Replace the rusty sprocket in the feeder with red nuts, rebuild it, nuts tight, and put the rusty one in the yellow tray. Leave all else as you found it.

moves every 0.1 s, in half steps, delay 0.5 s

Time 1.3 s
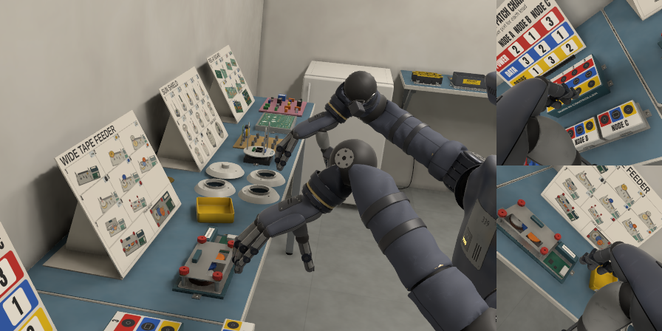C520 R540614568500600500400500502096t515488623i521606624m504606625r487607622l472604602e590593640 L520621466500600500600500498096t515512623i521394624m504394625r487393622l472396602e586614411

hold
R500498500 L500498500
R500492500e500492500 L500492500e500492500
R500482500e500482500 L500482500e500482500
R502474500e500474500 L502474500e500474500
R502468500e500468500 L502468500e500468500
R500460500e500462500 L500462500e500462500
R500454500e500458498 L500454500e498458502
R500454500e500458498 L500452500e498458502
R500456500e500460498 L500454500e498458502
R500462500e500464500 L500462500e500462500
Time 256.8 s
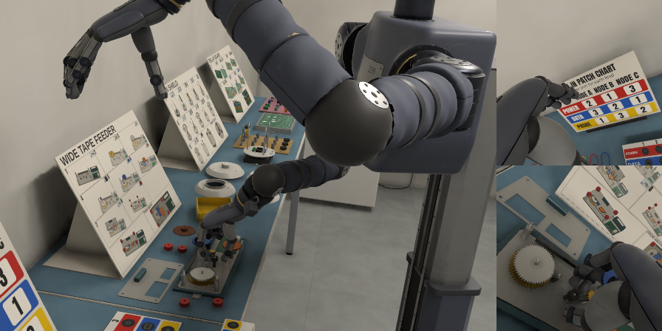C520 R492664545500600500402500518023t515528624i524566626m506566625r490541566l478539559e562624608 L458547450500600500599500511096t515512623i521394624m504394625r487393622l472396602e531541404

Rt500502499i500497499m500499499
Rt500506498i499495498m500497498r500500499l501500499
Ri499496499m500498499r500500497l501500497
Rt500504499i500498499m500499500
Rt501504499i500497499m500499500r500500497
Rt501505499m500498499r500500497l500501498
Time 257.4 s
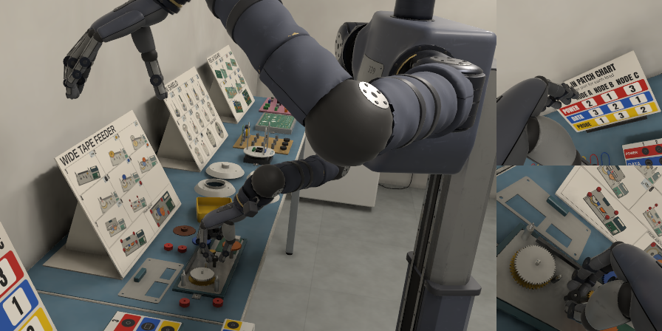C520 R492664545500600500402500518010t515534625i524559626m506559626r490541566l478539559e562624607 L458547450500600500599500511096t515512623i521394624m504394625r487393622l472396602e531541404

R500498500l500501498
R500492500i499496499m500497499r500500497l500501498
R499486498r500501498l500501498
R498482494t501505499r500501498l500501498
R496482487t501506498
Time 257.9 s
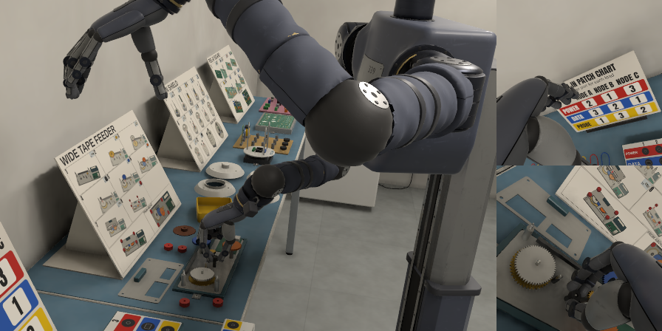C520 R492664545500600500402500518009t515535624i524558625m506559625r490541562l479539556e562624607 L458547450500600500599500511096t515512623i521394624m504394625r487393622l472396602e531541404

R489488470
R481494455
R479498448
R482500451r500501499
R486504465
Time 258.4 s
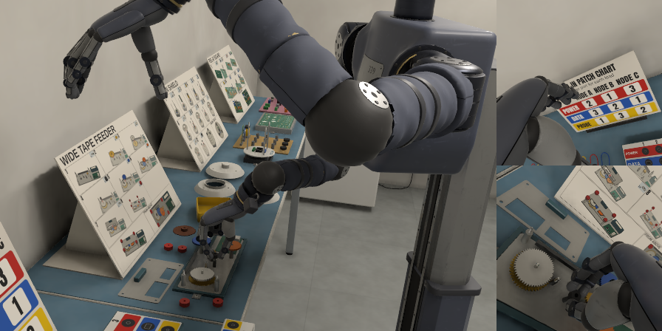C520 R492660544500600500402500518008t515535624i524557625m506558625r490541559l478541553e561624606 L458547451500600500599500511096t515512623i521394624m504394625r487393622l472396602e531541404

R492506477
R497506490498500501500
hold
R501500502
hold
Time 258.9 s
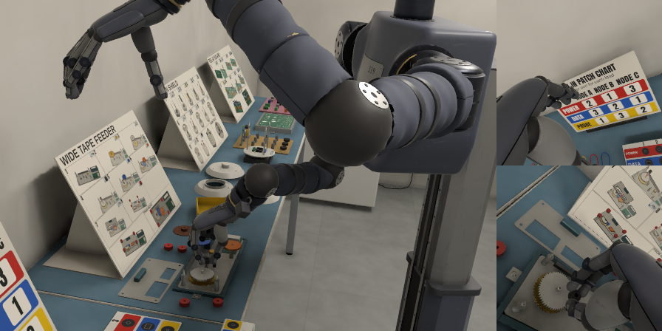C520 R487660532500600500402500518008t515535624i524557625m506558625r490542558l478541553e556626593 L457547450500600500599500511096t515512623i521394624m504394625r487393622l472396602e531541404

R500500500
hold
R498502499
R498504499e493500504
R500508500
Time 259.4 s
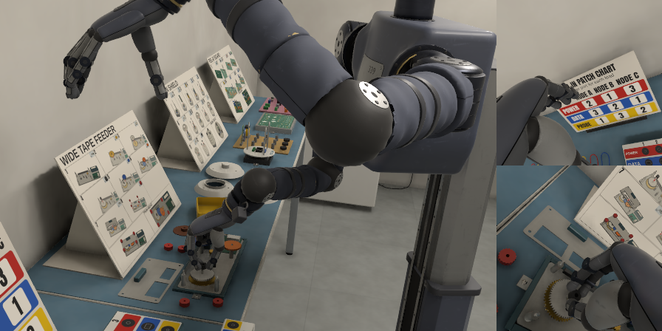C520 R486661530500600500402500518008t515535624i524557625m506558625r490542558l478541553e556626592 L458547450500600500599500511096t515512623i521394624m504394625r487393622l472396602e531541404

R501512502
R500516500
R500512500
Rm500497498
Rm500496498l500500499
Rt501507498i499496499r500501499
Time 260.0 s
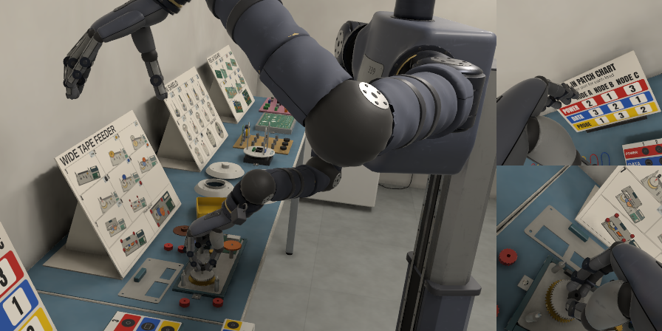C520 R486662530500600500402500518008t515535624i524557625m506558625r490542558l478541553e555626593 L458547450500600500599500511096t515512623i521394624m504394625r487393622l472396602e531541404

Rt501506499i499497499m500497499
Rt500502500i500499500m500499500r499500500
R502500501t500499500i500501500m500501500r500499501l500500501
Rt500498500i500503500m500502500
R500496500t500497500i500504500m500504500
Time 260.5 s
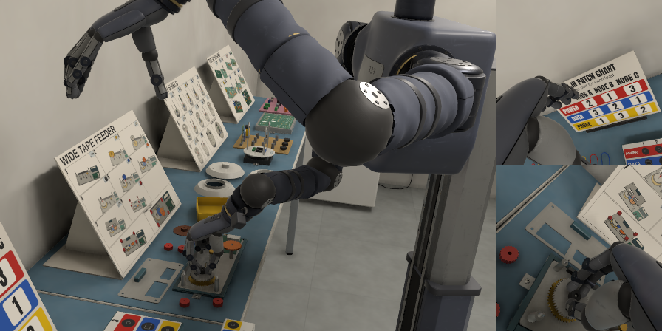C520 R486664530500600500402500518007t515535624i524557625m506558624r490542558l478541552e555626593 L458547451500600500599500511096t515512623i521394624m504394625r487393622l472396602e531541404

R500488500t500496500i500505500m500505500
R501476502t500488500i500514500m500513501r500499503l500500502
R499462511500502500500t500482500i500519500m500517501r500499505l500500503
R497454526500504500500t500485500l501498505
R492470560500506500500m500508500r500500503l501499504
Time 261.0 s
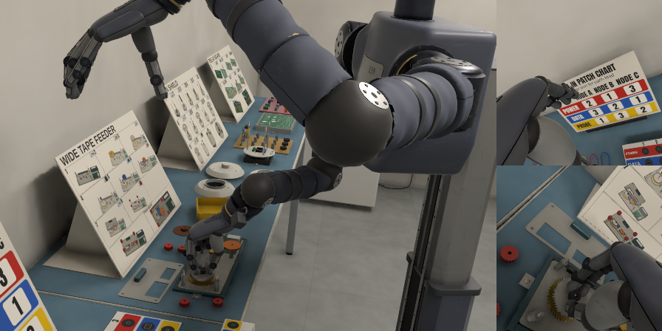C520 R486664530500600500402500518011t515533624i524559625m506560625r490542558l478541552e555626593 L458547450500600500599500511096t515512623i521394624m504394625r487393622l472396602e531541404

R489490593500506500500r500500502l500500502e510488572
R490498605500506500500r500500502l500500502e515482583
R491502600500506500500e517480576
R492512575500504500500r500500502
R495522547500504500500r500499501
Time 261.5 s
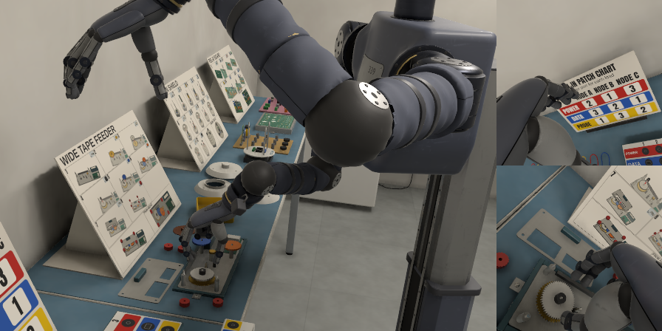C520 R486655534500600499402500520048t515516624i524579626m506578626r490541563l478540557e555626596 L458547450500600500599500511096t515512623i521394624m504394625r487393622l472396602e531541404

R498524521r500499501
R500522506
R500520500
R500518500
R500510500
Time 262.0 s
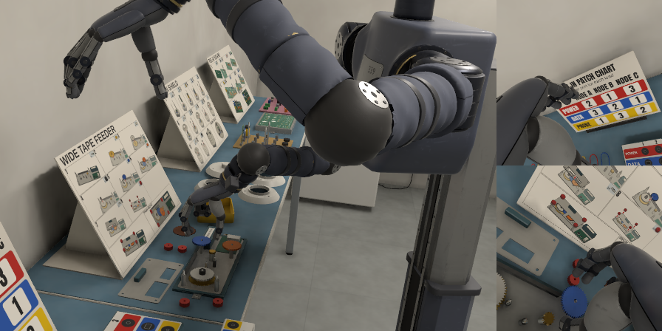C520 R483656559500600499403500525051t515514624i524580626m506579625r490541565l478539559e560622614 L458547451500600500599500511096t515512623i521394624m504394625r487393622l472396602e531541404

hold
hold
Rt500505500i500495500m500495500
R502500499
Rt500505500i500495500m500495500
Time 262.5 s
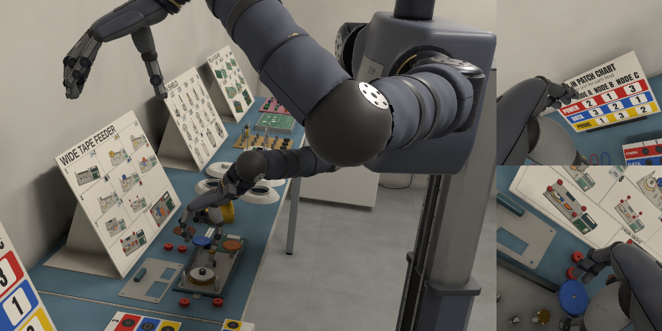C520 R483662560500600499403500525051t515514624i524580626m506579625r490540566l478539559e561622614 L458547451500600500599500511096t515512623i521394624m504394625r487393622l472396602e531541404

Rt500504500i500494500m500495500
Rt500504500
Rt500501500i500499500m500499500
Rt500505499i499498499m500498499r500500499l501500500
Rt501510498i499496499m500496498r500500497l501500498
Rt501514498i499493499m500494498
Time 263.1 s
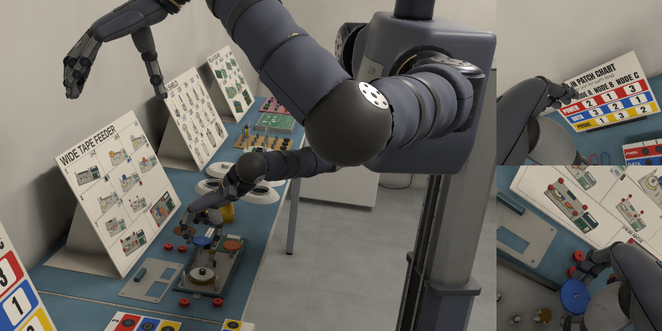C520 R483662560500600499403500525041t515519624i524575626m506574625r490540566l478539559e561622614 L458547451500600500599500511096t515512623i521394624m504394625r487393622l472396602e531541404

Rt501513498m500494498r500500497l501500497
R500494500t501514497i499492498m500492498r500500497
R500488500i499492498r500500497l500500498
R500482500502502501500r500500497l500500498
R500480500r500500497l500500498
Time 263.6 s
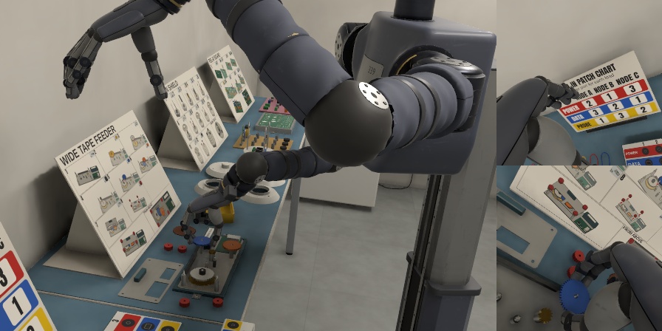C520 R483662560500600499403500525036t515521624i524572625m506572625r490540564l479539558e561622614 L458547450500600500599500511096t515512623i521394624m504394625r487393622l472396602e531541404

R504478491500502500500
R507474473500504500500r500501498l500501498
R511480449500506500500
R516490423500506500500e485518433
R518504416500506500500t500514497r499501498l500501498e489516430
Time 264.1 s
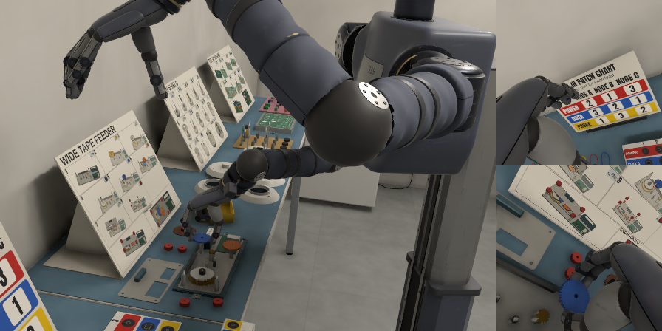C520 R483659560500600500403499526035t515521624i524571625m506571625r490540560l479540555e560622614 L458547451500600500599500511096t515512623i521394624m504394625r487393622l472396602e531541404

R515518429500506500500e497512438
R510526456500506500500e503508460
R505530482r500502499
R501524498498502499500
hold
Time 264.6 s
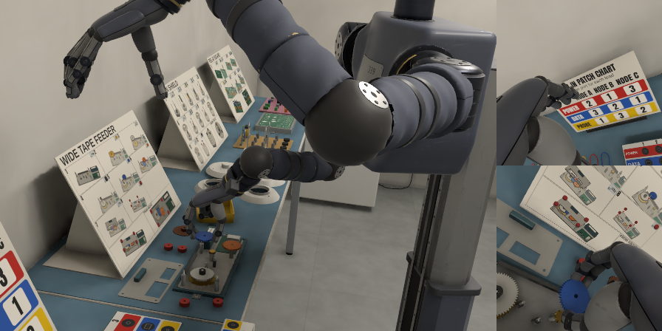C520 R486655547499600500405499530035t515521624i524571625m506571625r491541558l479541552e558626600 L458547451500600500599500511096t515512623i521394624m504394625r487393622l472396602e531541404

R500502500500500500500
R500500500
hold
hold
R498500501
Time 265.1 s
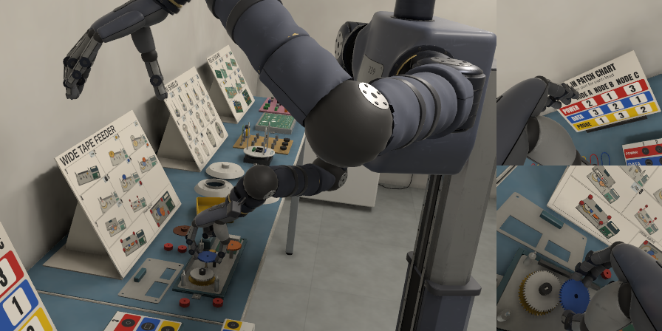C520 R488661539500600499406500534035t515521624i524571625m506571625r490543556l478541551e559627595 L458547451500600500599500511096t515512623i521394624m504394625r487393622l472396602e531541404

R498502501
R498506499
R500510500
R500512500
R500514500
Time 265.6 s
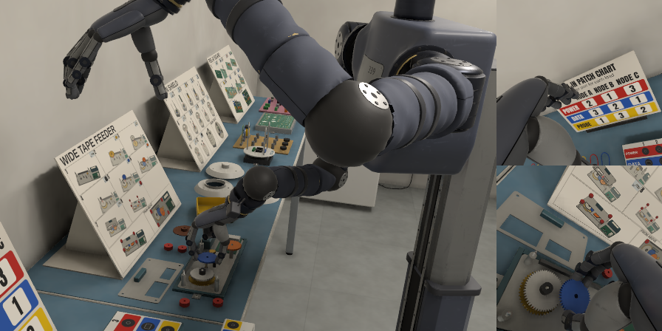C520 R488661539500600500406500534035t515521624i524571625m506571625r490543556l478541551e559627595 L458547450500600500599500511096t515512623i521394624m504394625r487393622l472396602e531541404

R500516500
R500512500
hold
hold
hold
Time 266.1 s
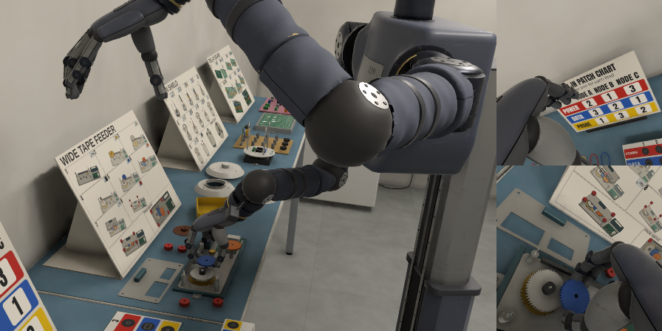C520 R487664539500600500406500534035t515521624i524571625m506571625r490543556l478541551e559627595 L458547450500600500599500511096t515512623i521394624m504394625r487393622l472396602e531541404

Rt501507499i500497500m500497500
Rt501500500i500500501m500499500
R500498500t500498500i500501500m500501500
R500494500500498500500t500497500i500502500m500502500
R502488499500486500500t500497500i500504500m500504500
R502480501500470500500t500495500i500506500m500507500r500499502l500499501
R501464504500444500500i500505500r500497503l500498505e475482572
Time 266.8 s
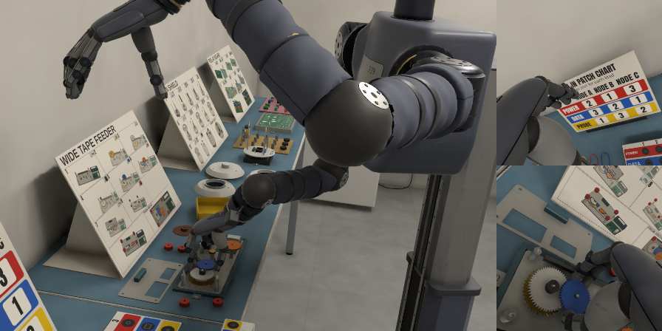C520 R487665539500600500406500534036t515521624i524572625m506572625r490543556l478541551e560627595 L458547450500600500599500511096t515512623i521394624m504394625r487393622l472396602e531541404

R505454509500420500500r500498506l500499504e459466605
R524462535500402500500i500502500r500499504l500499503e465438647
R544476560500392500500r500500503l501500502e473402676
R553488570498390499500r500500502e470372673
R552498566498394499500r500500502l501500502e460362638
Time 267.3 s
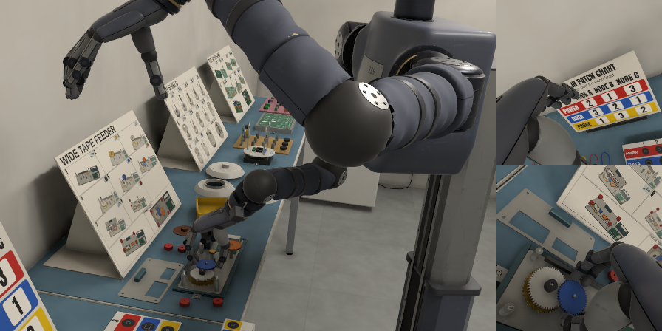C520 R488662539500600500402500518047t515516624i524577626m506578626r490542557l478541551e557625603 L458547450500600500599500511096t515512623i521394624m504394625r487393622l472396602e531541404

R539512549499404498500r500500502l500500502e452386588
R521524531499418498500r500500502
R507524517498448499500r500500502l500500502
R500520506498476499500r500500502
R501518502
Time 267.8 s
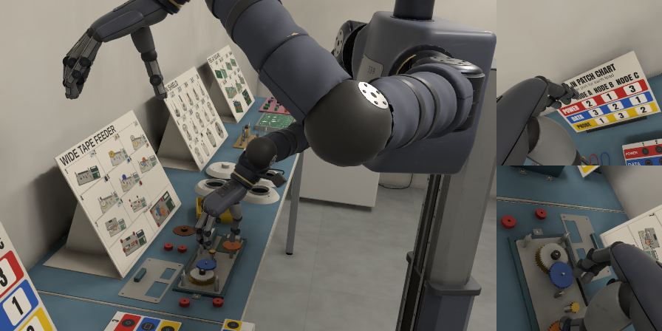C520 R497655551499600501429500430051t515514624i524580626m506580625r490540562l479540556e547598644 L458547451500600500599500511096t515512623i521394624m504394625r487393622l472396602e531541404

R502516501500498500500
R502510501
R500504500
hold
hold
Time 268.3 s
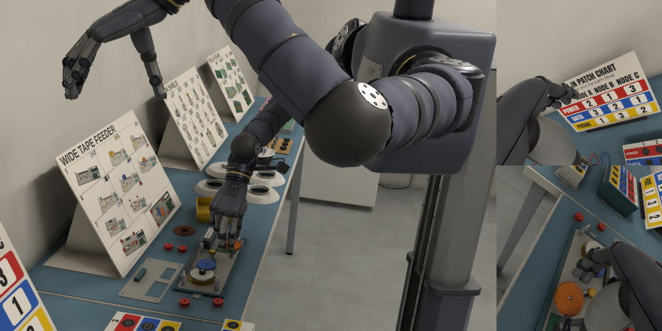C520 R501660557500600500474500404051t515514624i524580626m506580625r490540565l478539559e539588649 L457547450500600500599500511096t515512623i521394624m504394625r487393622l472396602e531541404

Rt500504500i500495500m500496500
R500500500t500505500m500495500
R498500499t500505500i500495500m500495500
Rt500504500i500495500m500495500
Rt500504500i500496500m500495500
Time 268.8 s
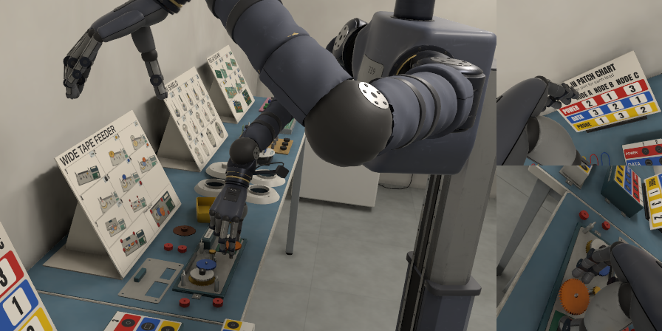C520 R501662557500600500474500403051t515514624i524580626m506580625r490540566l478539559e540589648 L457547450500600500599500511096t515512623i521394624m504394625r487393622l472396602e531541404

Rt500504500
Rt500502500m500499500
Rt501507499i499495499m500497499r500500499l500500499
Rt501513498i499493499m500495498r500500497l501500497
Rt501514497i499492498m500494498
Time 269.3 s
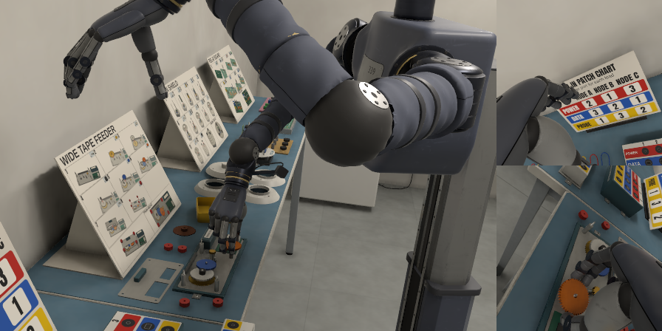C520 R501662557500600500474500403040t515519624i524573626m506573625r490540566l478539559e539589648 L458547451500600500599500511096t515512623i521394624m504394625r487393622l472396602e531541404

R500498500t501515497i499491498m500492498r500500497
R500492500r500500497l501500498
R500484500500498500500m500493498l500500498
R501482502500492500500t501514497r500500497l500500498
R501482502500484500500t501513498i499492499r500500497l500500498
R499480496502462499500t501512498i499493499m500494499l500501498
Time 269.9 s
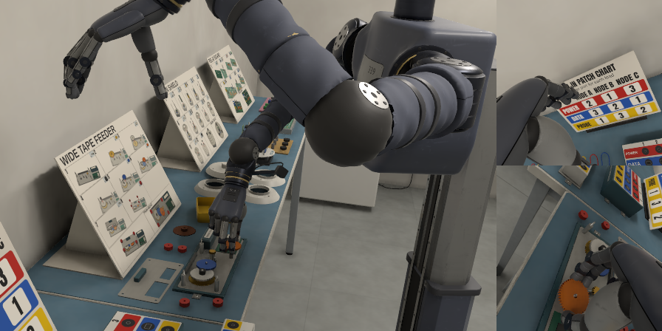C520 R501662557500600500474500403036t515521624i524571626m506571625r490540563l479539557e539589648 L458547451500600500599500511096t515512623i521394624m504394625r487393622l472396602e531541404

R493478490502438499500m500495499r500501498l500501498
R481484478499424498500t501510498i499494499m500496499
R471492465499416498500t501508499i499495499r499501499l500501499
R467498455500410500500t501507499i499496499m500497499r499501499
R467502455500410500500t501506499m500498499r499501500
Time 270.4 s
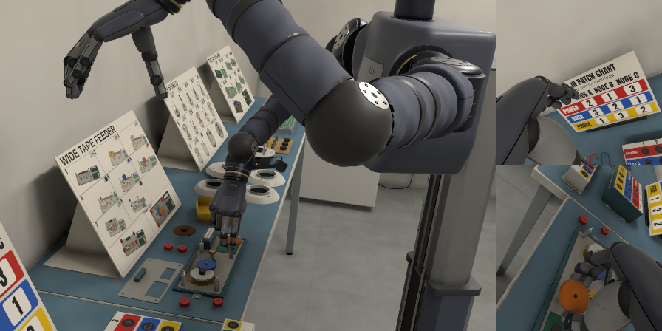C520 R501658557500600500484500401036t515520624i524571626m506571625r491540559l479540554e536586648 L458547451500600500599500511096t515512623i521394624m504394625r487393622l472396602e531541404

R476514467500416500500r500501501l500500501
R487526483500424500500t501507499m500497499
R495528495500442500500t501511498i500494499m500496499
R500522500500460500500t501513498i499493499m500495499r500501499l501500500
R501512502500480500500l500500499
